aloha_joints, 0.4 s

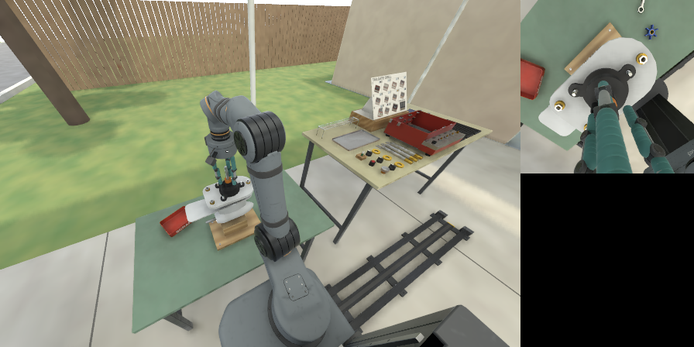R joints 8 -15 11 91 -28 93 -21, 539 15 366, 1 0 -100, 0 -100 0, 50. Torso joints 642. Base. Camera 15 131 863, 66 -34 -67, -45 -89 0
[0.146, -0.260, 0.188, 1.591, -0.480, 1.618, -0.370, 0.39, 0.642, 0.000, 0.000, 0.000]

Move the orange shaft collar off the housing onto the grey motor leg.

[0.145, -0.260, 0.189, 1.589, -0.481, 1.619, -0.369, 0.08, 0.642, 0.000, 0.000, 0.000]
